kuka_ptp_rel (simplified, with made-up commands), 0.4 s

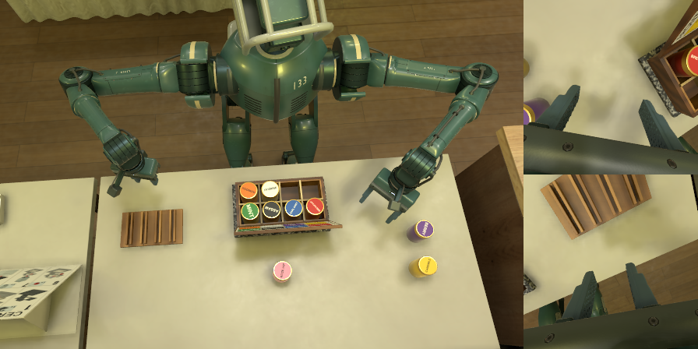R joints 136 90 -116 126 -78 106 -130, 308 -378 914, 0 0 -100, -22 -98 0, 40. L joints 122 70 -112 118 103 -73 2, 429 262 914, 24 -25 -94, -70 -72 1, 78. Torso joints 258. Base. Camera 698 -67 1929, -36 2 -93, 5 100 0

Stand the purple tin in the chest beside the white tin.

R: PTP_REL {A1 -0.06, A2 0.02, A3 -0.06, A4 0.01, A5 -0.07, A6 -0.08, A7 -0.02}
L: PTP_REL {A1 -0.09, A2 5.11, A3 -2.15, A4 -13.04, A5 2.21, A6 -2.95, A7 -18.22}
